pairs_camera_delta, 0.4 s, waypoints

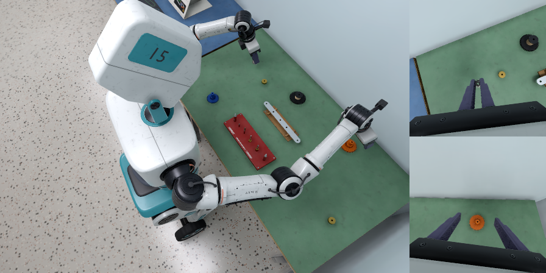R 599 -8 1019, 49 21 85, 38 82 -42, 100. L 242 -368 1246, 36 31 88, 29 86 -43, 14. Base. Camera 1056, -7 -43 -90

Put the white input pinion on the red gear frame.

R: position x=+0 y=+0 z=+0 | L: position x=-34 y=+99 z=-63 rotation rx=+1.2 ry=+11.1 rz=+23.7 grip=-14 | base forward=+0 left=+0 turn_left=+0.0
